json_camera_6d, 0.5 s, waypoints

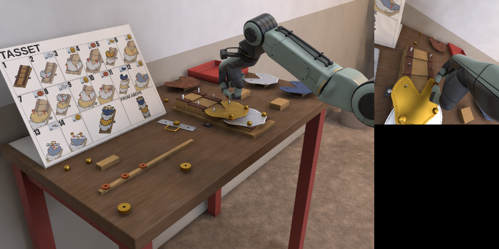R 134 -84 1146, 1 90 43, -32 -40 86, 4, tips 23 38 129, 25 68 131, 8 53 78, -13 50 69. Base. Camera 1277, -1 -90 -43
{"arm": {"position": [0.134, -0.084, 1.146], "rotation": [-0.946, 0.146, -0.288, -0.323, -0.405, 0.855], "gripper": 0.004, "thumb": [0.023, 0.038, 0.129], "index": [0.025, 0.068, 0.131], "middle": [0.008, 0.053, 0.078], "ring": [-0.013, 0.050, 0.069]}, "base": [0.000, 0.000, 0.000]}

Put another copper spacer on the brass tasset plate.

{"arm": {"position": [0.136, -0.080, 1.150], "rotation": [-0.947, 0.149, -0.286, -0.322, -0.409, 0.854], "gripper": 0.000, "thumb": [0.023, 0.041, 0.127], "index": [0.025, 0.065, 0.129], "middle": [0.008, 0.053, 0.079], "ring": [-0.013, 0.050, 0.070]}, "base": [0.000, 0.000, 0.000]}
